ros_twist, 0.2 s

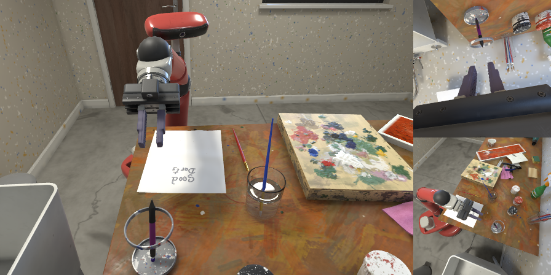R 447 -390 1082, 62 -63 -47, 71 70 0, 22. Camera 792 -631 1367, -54 63 -56, 76 65 1

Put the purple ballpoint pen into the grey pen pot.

finished: true
